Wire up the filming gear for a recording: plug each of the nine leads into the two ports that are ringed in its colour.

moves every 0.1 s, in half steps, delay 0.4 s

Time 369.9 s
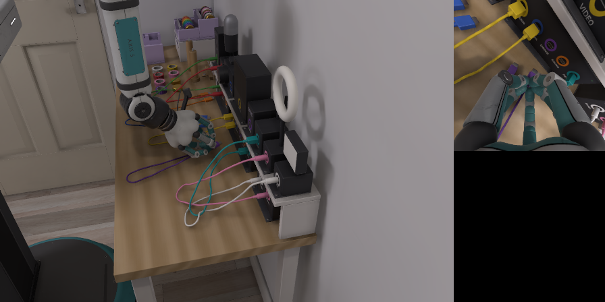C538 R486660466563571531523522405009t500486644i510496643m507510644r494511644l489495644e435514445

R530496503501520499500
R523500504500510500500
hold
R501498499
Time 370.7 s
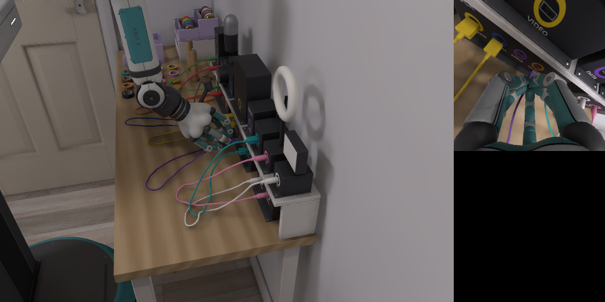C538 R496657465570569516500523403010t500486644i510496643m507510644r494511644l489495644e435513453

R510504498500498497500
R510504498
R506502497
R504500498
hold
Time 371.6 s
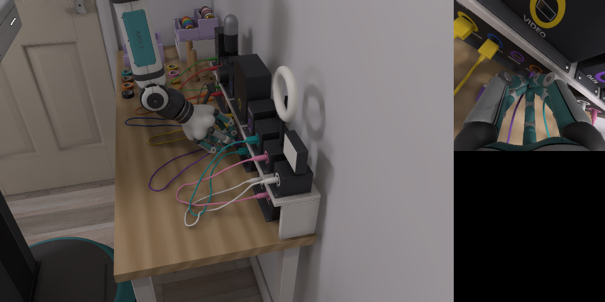C538 R499658465571568517501522403010t500486644i510496643m507510644r494511644l489495644e435515452

R506492500501500496500l503502498
R506486500504500490500r502496498
R506486500503500484500
R507488501503502481500i499501500m499498499r502496499l503502498
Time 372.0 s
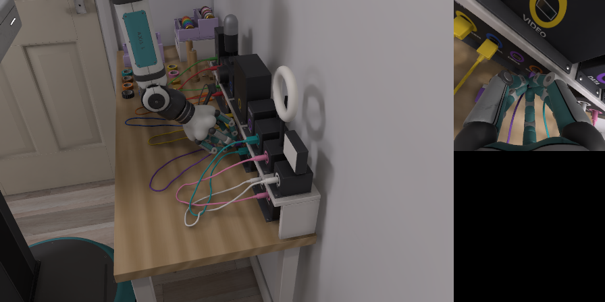C538 R499659465571569517501522403010t500487644i510496643m507510644r493511644l489495644e435516452

R507492501506502478500t500501500
R507498501506500476500
R506500500506500476500t500502500i499501499l504502498
R506498500506500476500
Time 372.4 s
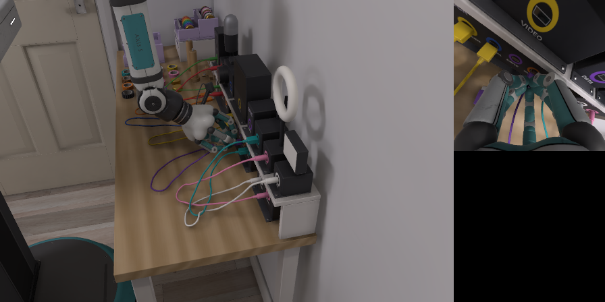C538 R500657465577562518503524403010t500487644i510497643m507510644r492511645l487495645e436517452

Rt500502499i498501499r503495497l505502498
Rm498497499
R510494501501500496500
Rr503495498
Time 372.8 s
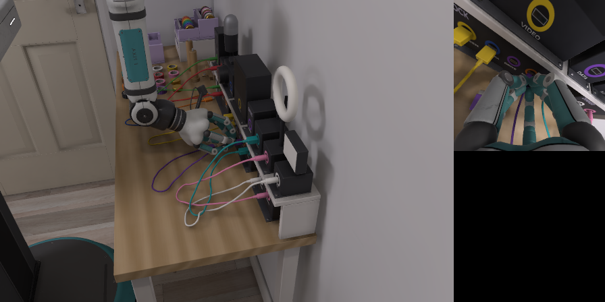C538 R499657465584550519506527404010t500487645i510497644m507510644r492512645l487495645e437523452

hold
hold
R504496501501500496500t500499500i501500500m500499500r501497499l502502499
R499496499501500493500t500497501i504499502m503503501r499501500l499500500
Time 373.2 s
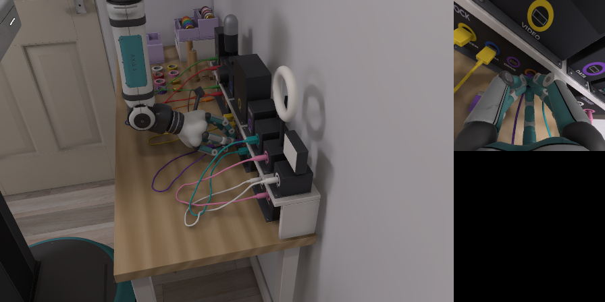C538 R499657465586547520507528404009t500487645i510497644m506510644r492511645l487495645e438526452

R499500499502500491500t500493502i509497503m505507502r496505501l494499501
R497504497502500491500t500496502i506498503m504505502r497503502l495499502
R497506497502500491500t500494501i507498501m504505501r495506502l492498502
R496508499502500491500t500498500i503499500m502502501r498502501l497499501
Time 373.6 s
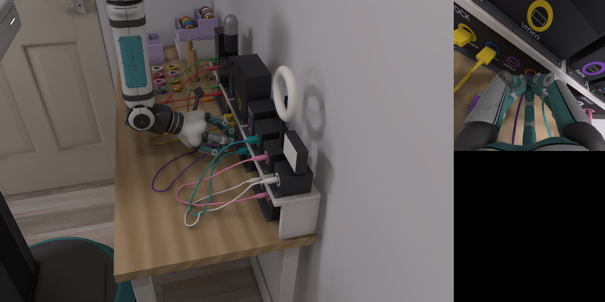C538 R499657465587545520507528404010t500486645i510496644m507510645r492511645l487495645e438526452

R496512499502500491500t500496500i505499500m503503500r498503500l496499500
R499514499501500493500
R506510500
R510506501t500501500i499500500m499499500r501499500l501500500
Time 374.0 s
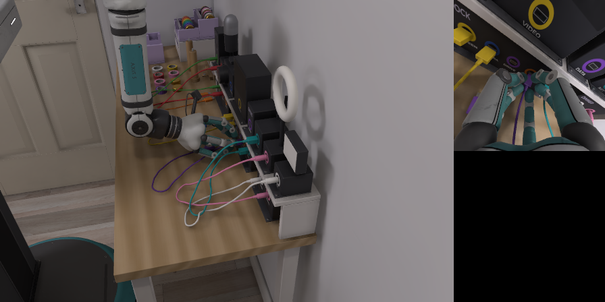C538 R499658465590540520509529405024t500480647i518494646m511516646r488516647l481494647e439530452

R510502501t500506498i493502497m495494497r505493497l507502497
R509500502t500502500i499500500m499499500r501499500l501501500
R504498501t500503500i497501500m499498500r502498500l503501500
R501498499t500506497i492502496m495494496r505493495l508503496
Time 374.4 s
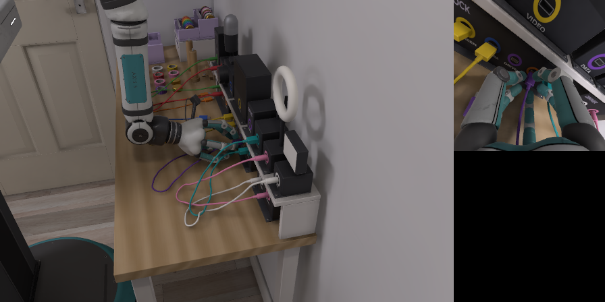C538 R500660465591536521510529405029t500477647i522493647m513518646r487518647l478493647e439536452

Rt500518489i475508484m485479484r516478483l525508484
Rt500501501i500500501m500500501r500500501l500500501
Rt500502499i499500500m498498499r501500500l500500501
Rt500515490i482506487m488483486r511485487l517505488
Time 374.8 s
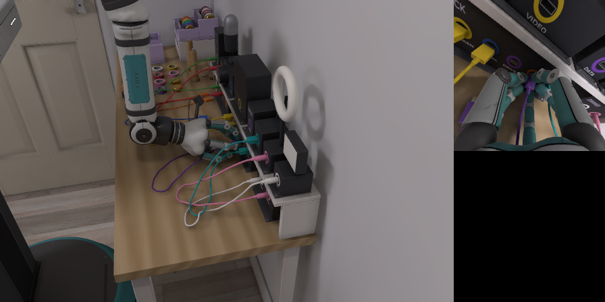C538 R502661466591536521510529405021t500481646i518494646m511515646r489515646l482494646e439537452

Rt500527479i467511470m479471469r521472469l533510470
Rt500529477i466511466m478469464r522471465l534510466
R499502499500500500500m479469465r520473468l531510469
Ri465511466m478469466r519472468l531510469
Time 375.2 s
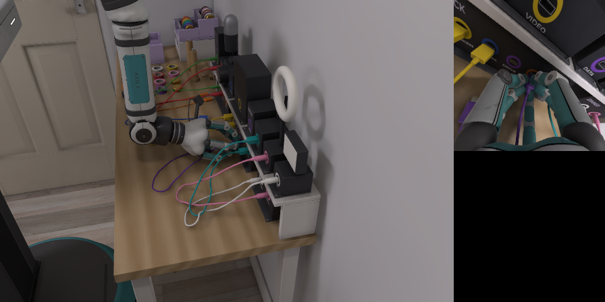C538 R502661466591536521510529405011t500485644i512496643m508512644r493509643l489497643e439537452

hold
R496504499
R491504498
R487504496
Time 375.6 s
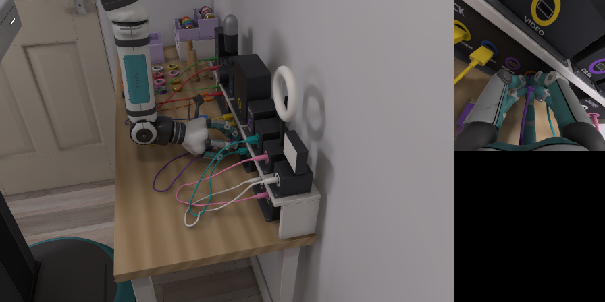C538 R502660466592535521511529405008t500486643i512496643m507511643r495507641l491497641e439537452

R483504495
R480498493
R478486486
R473474476
R471464469
R480450463500500497500
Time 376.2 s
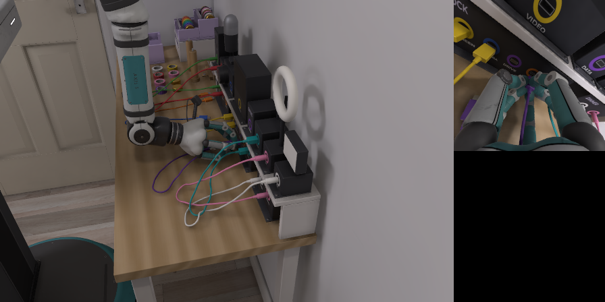C538 R500661465591535521510529405008t500486643i511496642m507511643r495507641l492497641e439537452

R491440457502500491500
R502436453504500490500
R509436457504500490500
R520446469502500489500
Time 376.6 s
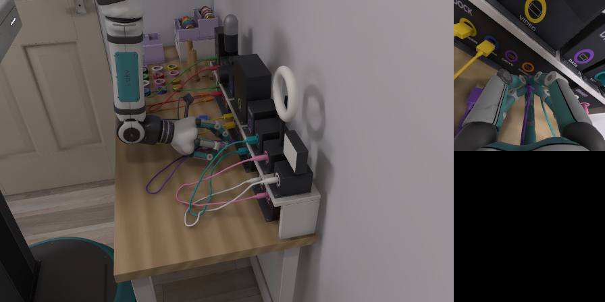C538 R494655460591535521510529405008t500486643i511496642m507511643r495507641l492497641e439529446

R532468488502500489500
R538484502502500491500
R532494507501500493500
R519496503
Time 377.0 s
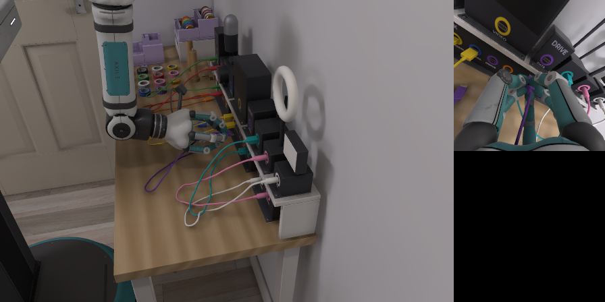C538 R495641451594528521512530405008t500486643i511496642m507511643r495507641l492497641e437521437

R507498501
hold
hold
hold
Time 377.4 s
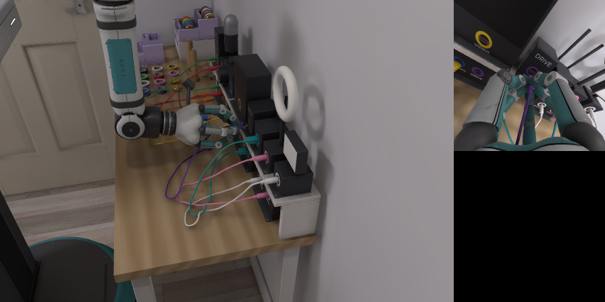C538 R503638451595522522514530406008t500486643i511496642m507511643r495507641l492497641e438522437

hold
R503498500
R506498500
R504498501
R504498501
R504496501
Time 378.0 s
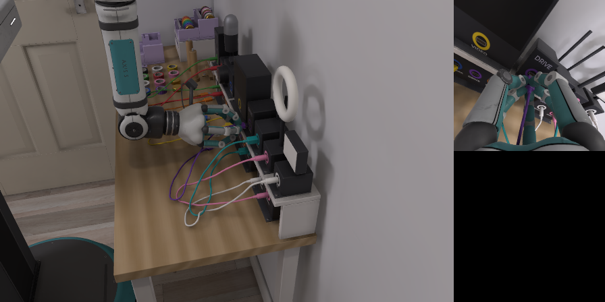C538 R504638451595522521514530406008t500486643i511496642m507511643r495507641l492497641e438522438

R504498501
R507500501
R510500501
R513500501
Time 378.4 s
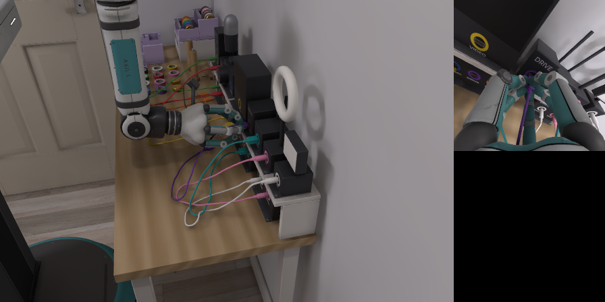C538 R505637451595522521514530406008t500486643i511496642m506511643r495507641l492497641e438522438

R514500502
R519500503
R520500505
R519500503
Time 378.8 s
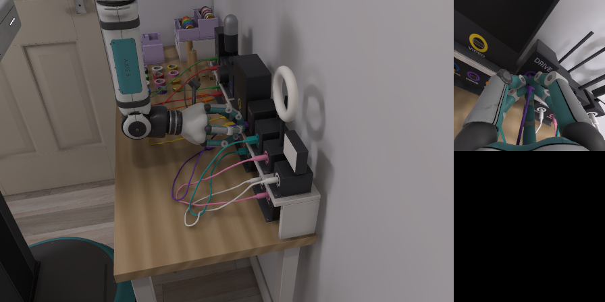C538 R506638451595522521514530406008t500486643i511496642m506511643r495507641l492497641e438522438

hold
hold
R506500500t500523484i470510475m482473474r516477476l526509477
R500500500t500516490i479507485m487481484r512484486l518506486
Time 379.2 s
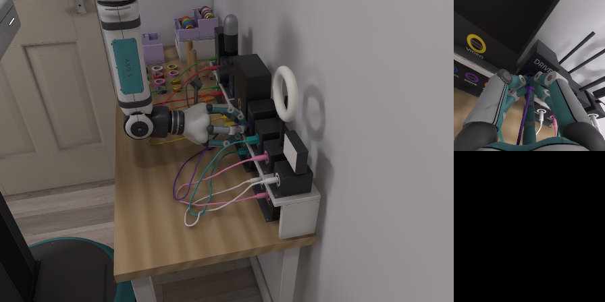C538 R507638452595522521514530406008t500486643i511496642m506511643r495507641l492497641e438523439

R499500499t500506497i492503496m495493496r504494496l507502496
R499500499t500500499i499500500m499500500r500499500l501500500
R494498497499500504500t500500499i500500499m500500499r500500499l500500499
R489494498498500509500t500500499i500500499m500500499
R477486496497500516500i500500499m500500499r501500499l501500499
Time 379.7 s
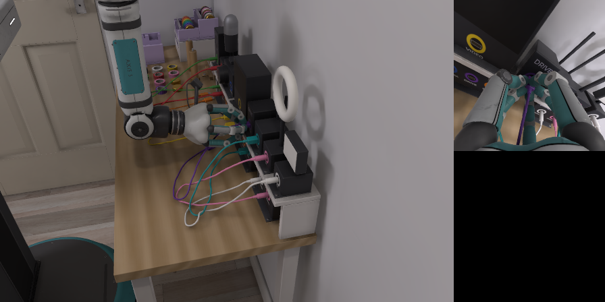C538 R507638452595522521514530406009t500486644i512496643m507511643r495508642l491497641e438523438

R467476492497500521500i498501499m499498499r501498499l502501499
R461466489494500527500t500502500m498498499r501498499
R456466492493500532500
R442482502492494527500t500498502i503499502m502502502r498502501l497500501
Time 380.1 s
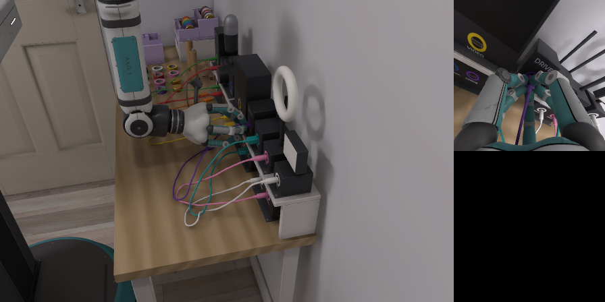C538 R505638451594527521513530405013t500484644i514496643m508514644r493509642l489496642e437518438

R433504512491486522500t500496502i506498503m503503502r496504502l494500502
R429524522491482522500t500495502i506498503m504504502r496506503l493498503
R431538532491480525500i505498502m503503502r497505502l495498503
R437550540490478526500t500498501l497499502
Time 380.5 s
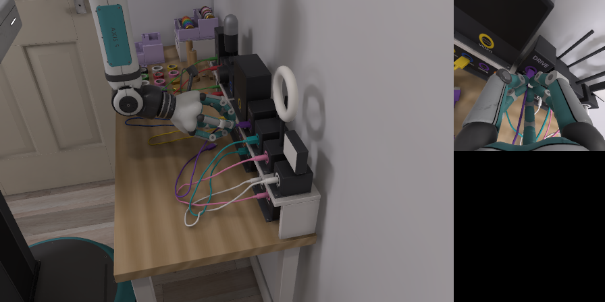C538 R496632450586546520507527404012t500485644i512496643m507512643r493511643l488495643e430501438

R447558544490478523500l498499501
R458562543490478523500r499501501
R471562541491480522500
R482552535494484519500
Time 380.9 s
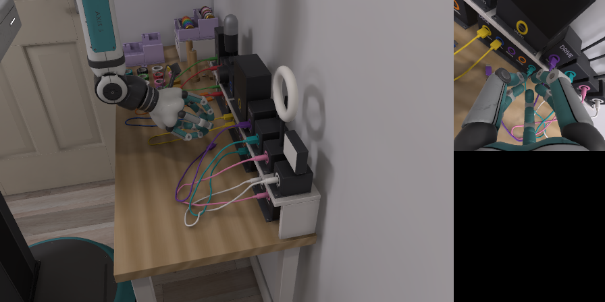C538 R481639456573562527517523404023t500480646i518494646m511516646r489516646l482494646e429499440

R490540526495488514500
R494520513
R497504503
hold
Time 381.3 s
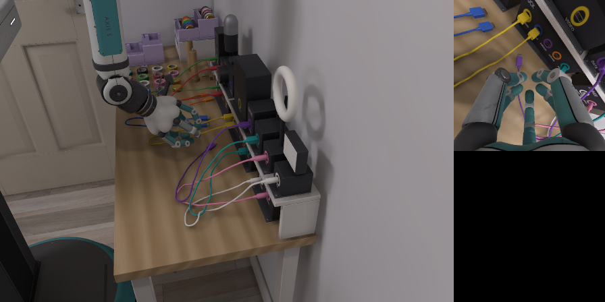C538 R472653466557575532528519406025t500479647i519494646m512517646r488517647l480493646e432505446

hold
hold
R510504504500490500500
R523510510500480500500
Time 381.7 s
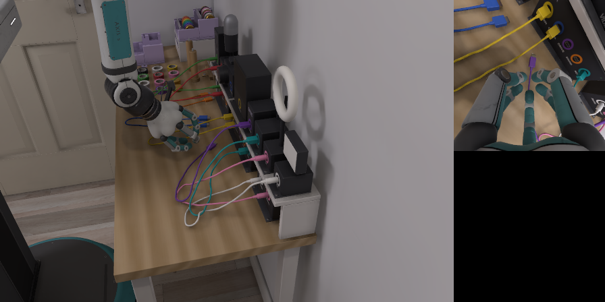C538 R471657469552578533531519407025t500479647i519494646m512517646r488517647l480493646e432507447

R529514513500474500500
R532514515500472500500
R530516514500472500500
R530516514500474500500
R523520513500478500500
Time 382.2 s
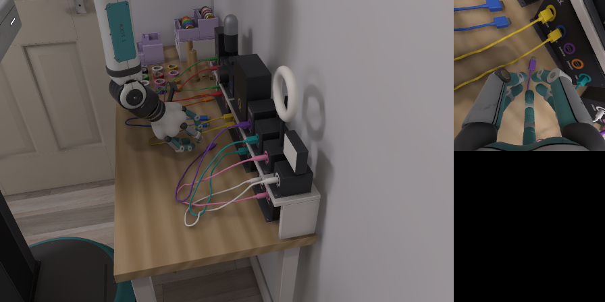C538 R475659471549578538540519410025t500479647i519494646m512517646r488517647l480493646e434509445

R518522510500484500500
R510520507
R506516505500498500500
R500512503
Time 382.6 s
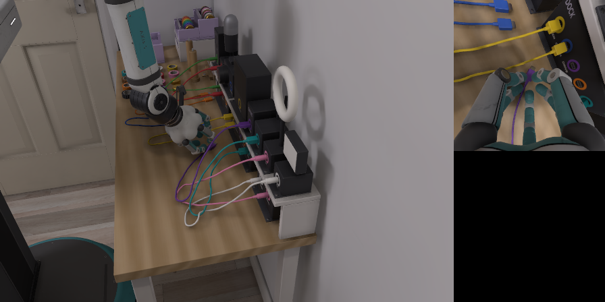C538 R481663474540579547557519420025t500479647i519494646m512517646r488517647l480493646e436515444

R500508500t500502500i499500501m499499500r501498500l501501500
R499506499t500502499i498501499m498497499r501498499l502501499
R497506497t500505498i494502497m496494497r502495498l505503498
R496506499t500505497i492503496m495493496r503494497l506503497
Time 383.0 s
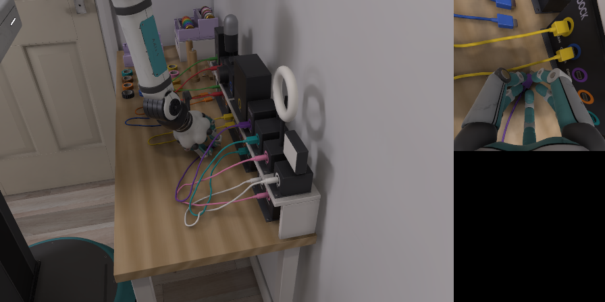C538 R484668476537579549561519423025t500479647i519494646m512517646r488517646l481493646e437519444

R496506499t500503499i496501498m498496498r501497499l502502499
R497504497t500502499i497501499m498497499r500497499l502502499
R497502497r500498499
R497502497t500502500i498501500m498498499
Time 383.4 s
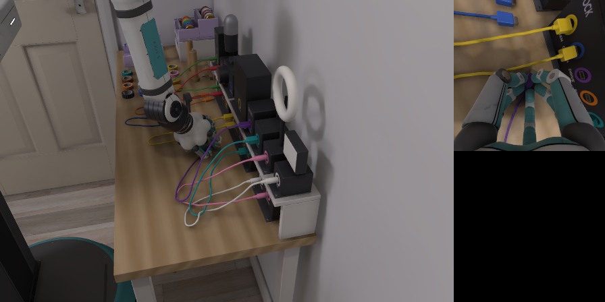C538 R484669476537579549561519423015t500483645i516495645m509513645r492513644l486494644e437521444

Rt500502500i498501499r499498500l501503500
Ri499501499m498499499l500503500
Ri499501499
Ri499501500m498498499r499498500l501503500
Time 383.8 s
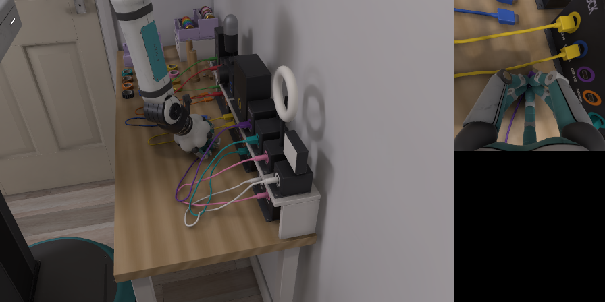C538 R483670475537579549561519423010t500486645i512496644m508510644r495511643l490494643e437521444

Rt500502499
hold
Ri498501499
R497502497506500497500r499497500
R497500497510500492500
R497498497511500491500
R497496497511500494500t500502499i498501499m497498498r500497499l501503499
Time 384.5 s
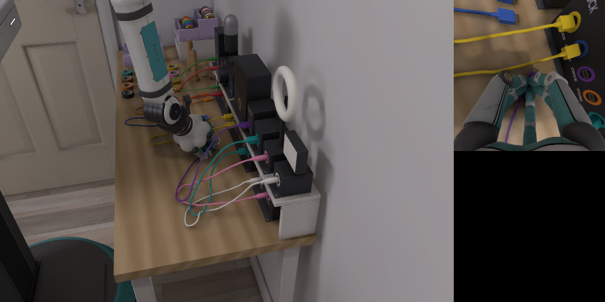C538 R483670475537579549561519423009t500487644i512496644m508510644r495510643l490494643e437521444

R496494499507500495500i497501499m497497498l502503499
R497492497
R499492499
Rl503503498
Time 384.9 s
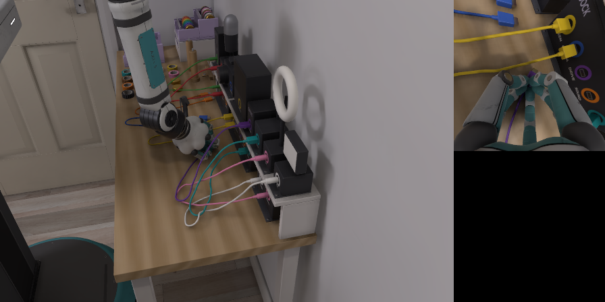C538 R483669475541573555563521425009t500487644i511496644m508510644r495510644l490494644e438524441

hold
hold
R499492499
R499486499
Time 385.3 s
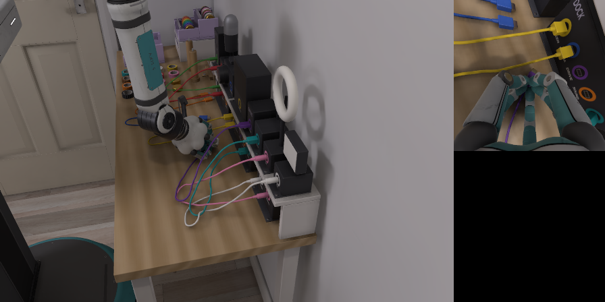C538 R483668475542572555563521425008t500487644i511496644m507509644r494510644l489495644e438523440

R497482500
R497478500
R499474499
R499476499
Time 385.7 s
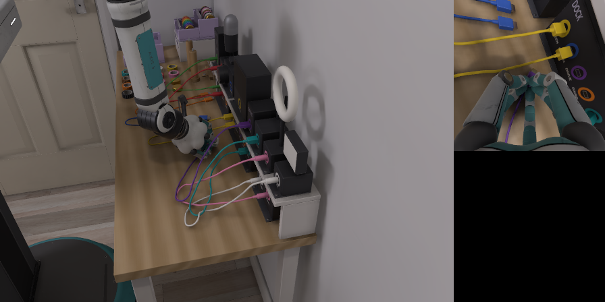C538 R483667475542572555563521425008t500487644i511496644m507509644r494510644l489495644e438522440

hold
hold
hold
hold
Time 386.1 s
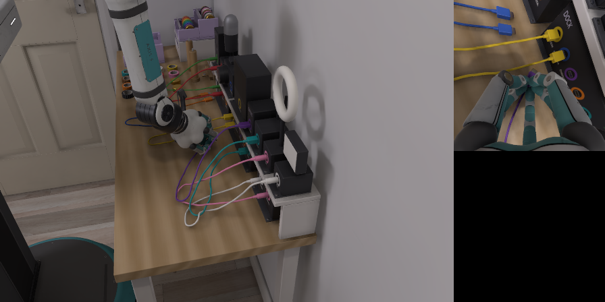C538 R483662475542572555563521425008t500487644i511496644m507509644r494510644l489495644e436517441

R503492500501514499500
R508488500501526499500
R510488501501528499500
R509488502501530499500
R510488501500530497500
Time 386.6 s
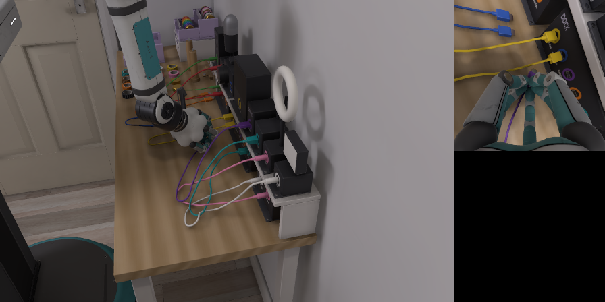C538 R483662475543572555562521424008t500487644i511496644m507509644r494510644l489495644e436517441

R510488501500530497500
R511488502501530499500
R511490502501530499500
R511490502500530497500
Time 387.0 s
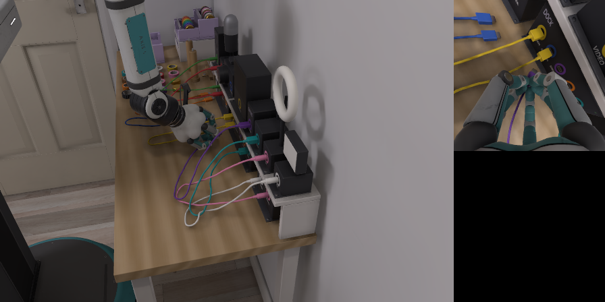C538 R486659475554571545543522413008t500487644i511496644m507509644r494510644l489495644e435514447

R511492502500528497500
R513494504501528499500
R514496502501528499500
R514498502500522497500
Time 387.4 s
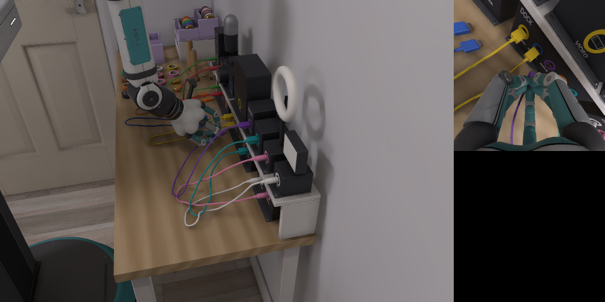C538 R489658475564570531523522405008t500487644i511496644m507509644r494510644l489495644e434513455

R511500502500512497500
R507500501500506500500
hold
hold
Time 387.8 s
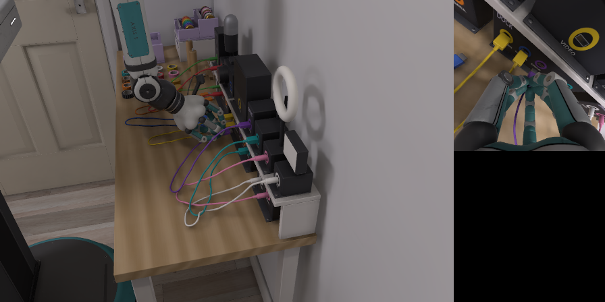C538 R492657476570569518503522403008t500487644i511496644m507509644r494510644l489495644e433513462

hold
hold
R506498497
R511496497501498499500
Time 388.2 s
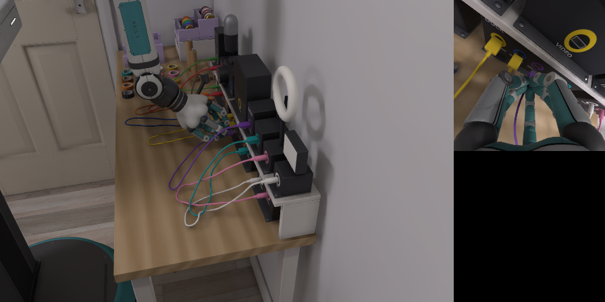C538 R494657476571569515499522402008t500487644i511496644m507509644r494510644l489495644e433513463

R508498497
R506500497
R503500497
R503502497
R503502497
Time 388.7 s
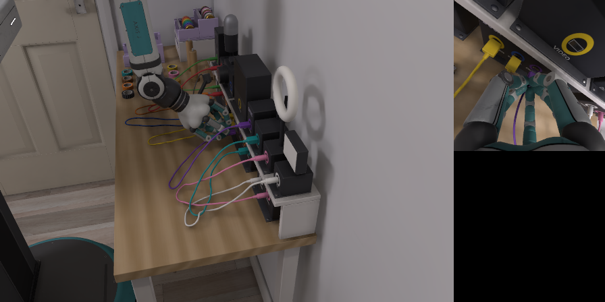C538 R496657476571568516500523403008t500487644i511496644m507509644r494510644l489495644e433514462

R501500499i499501499m498498499
R504498498
R506498500i498501498m497497498
R507494501501500496500i498501499
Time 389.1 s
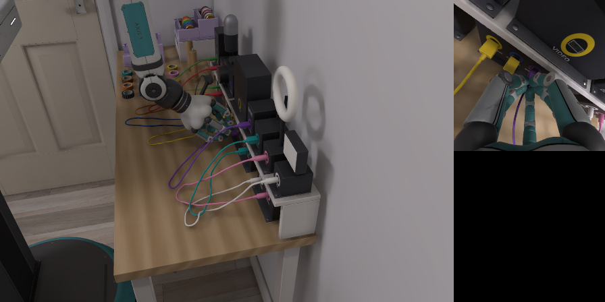C538 R496658476571569516500523403008t500487644i511496644m507509644r494510644l489495644e433515461

R507492501502500489500m498497498
R506492500503500484500m498498498
R507492501503500481500t500501500i499501499m499498499r502496498l504502498
R507494501506500478500
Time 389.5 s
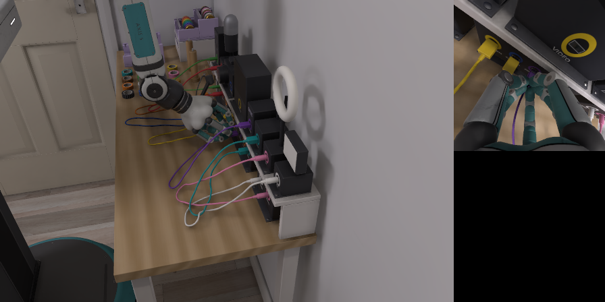C538 R497657476572568516500523403009t500487644i511496643m507509644r493511644l488495644e433515462

R506496500506500476500
R507498498506500476500
R507498501506500476500t500502500
R507496501505500483500
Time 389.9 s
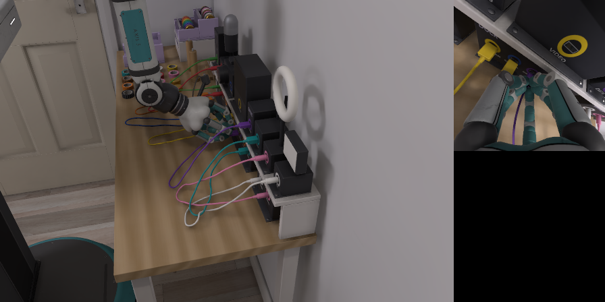C538 R497657476579559517503525403009t500487645i511496643m506509644r492511645l487495645e435519462

Rt500502499i498501499m498498499
Rm498497499r503495498l505502498
hold
R510494501
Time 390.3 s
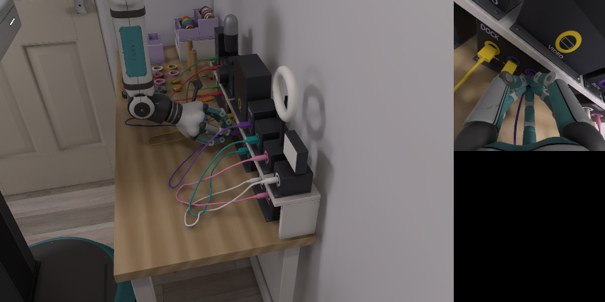C538 R497657476586547519506528404009t500488645i511496643m506509644r492511645l487495645e436526462

R513494501501500493500
R517492502504500487500
R519492503503500484500
R519494503502500486500
R519496503t500502499i497501499m498497498r503494497l506503497
R521494503
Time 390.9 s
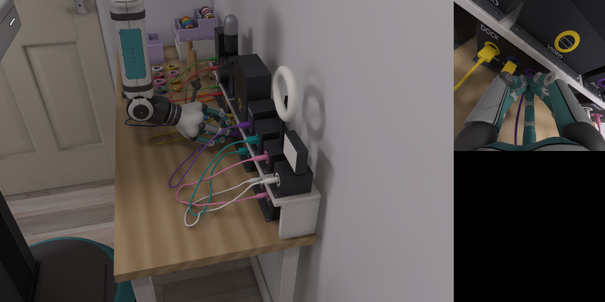C538 R497657476587545519507528404008t500488645i511496643m506509644r492511645l487495645e436528462

R526492504503500494500
R529492504
hold
hold
